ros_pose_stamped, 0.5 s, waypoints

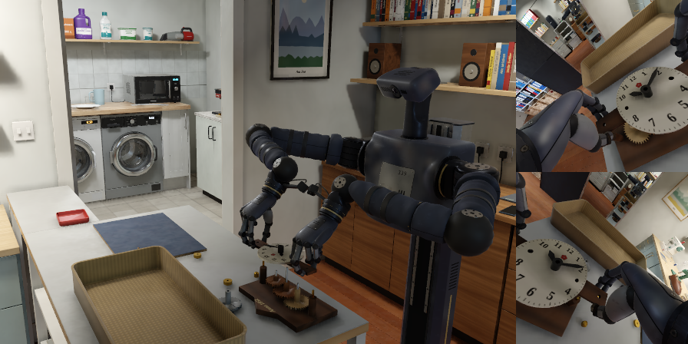R 527 -129 138, 2 0 -100, 100 4 2, 28, tips 15 22 124, 24 64 126, 7 65 125, -10 43 56, -22 42 51. L 516 77 139, 3 0 -100, -100 -4 -3, 28, tips 15 -22 124, 24 -64 126, 6 -65 125, -10 -43 56, -22 -42 51. Base. Camera 1219 914 666, -54 -81 -25, -83 55 1
right_pose: {position: {x: 0.5274, y: -0.1286, z: 0.1383}, orientation: {x: 0.691, y: 0.722, z: 0.008, w: 0.008}}
right_gripper: {position: 0.0278}
right_thumb: {thumb_x: 0.0150, thumb_y: 0.0221, thumb_z: 0.1244}
right_index: {index_x: 0.0241, index_y: 0.0644, index_z: 0.1261}
right_middle: {middle_x: 0.0067, middle_y: 0.0654, middle_z: 0.1251}
right_ring: {ring_x: -0.0104, ring_y: 0.0425, ring_z: 0.0558}
right_little: {little_x: -0.0220, little_y: 0.0420, little_z: 0.0509}
left_pose: {position: {x: 0.5163, y: 0.0769, z: 0.1386}, orientation: {x: -0.721, y: 0.693, z: -0.011, w: 0.010}}
left_gripper: {position: 0.0278}
left_thumb: {thumb_x: 0.0151, thumb_y: -0.0219, thumb_z: 0.1243}
left_index: {index_x: 0.0239, index_y: -0.0644, index_z: 0.1259}
left_middle: {middle_x: 0.0062, middle_y: -0.0650, middle_z: 0.1250}
left_ring: {ring_x: -0.0103, ring_y: -0.0427, ring_z: 0.0557}
left_little: {little_x: -0.0221, little_y: -0.0421, little_z: 0.0506}
base: {forward: 0.0000, left: 0.0000, turn_left: 0.000}

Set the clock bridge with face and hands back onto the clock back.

right_pose: {position: {x: 0.5215, y: -0.1052, z: 0.1225}, orientation: {x: 0.690, y: 0.724, z: 0.008, w: 0.007}}
right_gripper: {position: 0.0133}
right_thumb: {thumb_x: 0.0160, thumb_y: 0.0335, thumb_z: 0.1223}
right_index: {index_x: 0.0231, index_y: 0.0575, index_z: 0.1247}
right_middle: {middle_x: 0.0065, middle_y: 0.0622, middle_z: 0.1240}
right_ring: {ring_x: -0.0106, ring_y: 0.0428, ring_z: 0.0556}
right_little: {little_x: -0.0215, little_y: 0.0420, little_z: 0.0508}
left_pose: {position: {x: 0.5092, y: 0.1000, z: 0.1228}, orientation: {x: -0.725, y: 0.688, z: -0.007, w: 0.010}}
left_gripper: {position: 0.0127}
left_thumb: {thumb_x: 0.0157, thumb_y: -0.0329, thumb_z: 0.1218}
left_index: {index_x: 0.0230, index_y: -0.0578, index_z: 0.1241}
left_middle: {middle_x: 0.0061, middle_y: -0.0619, middle_z: 0.1239}
left_ring: {ring_x: -0.0107, ring_y: -0.0422, ring_z: 0.0563}
left_little: {little_x: -0.0217, little_y: -0.0421, little_z: 0.0505}
